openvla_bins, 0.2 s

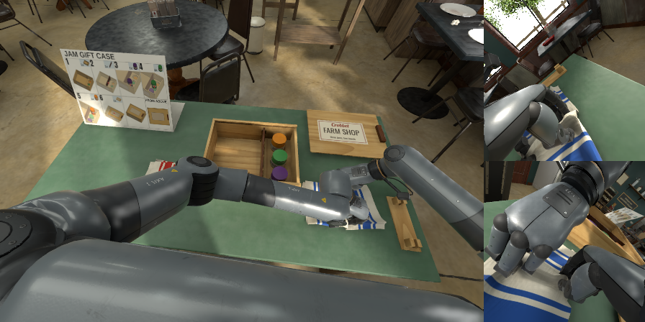R 352 107 698, 0 53 85, -99 -12 7, 0, tips 19 45 120, 25 60 125, 6 54 123, -14 43 57. L 343 194 645, 1 53 85, -99 -12 8, 20, tips 16 -26 124, 25 -66 125, 6 -60 124, -13 -40 67. Base. Head 8 58. Camera 666, 0 -53 -85

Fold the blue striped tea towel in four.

128 128 128 128 128 128 0 128 130 127 128 128 128 128 128 128 128 128 128 128 128 128 128 128 128 26 128 126 128 128 130 128 128 130 128 128 128 128 128 128 128 128 128
